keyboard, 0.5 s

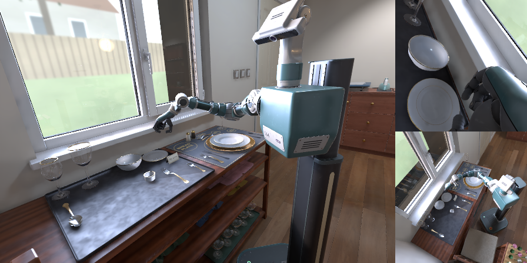R -223 330 1022, -12 99 0, -99 -12 -5, 14, tips 17 26 107, 17 67 108, 6 43 74, -10 40 66, -22 39 60. Base. Camera 1245, -2 31 95, 100 7 0

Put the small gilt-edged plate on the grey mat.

> a3 f83 e1 j1 z14 thumb -1 -3 -1 index 0 3 0
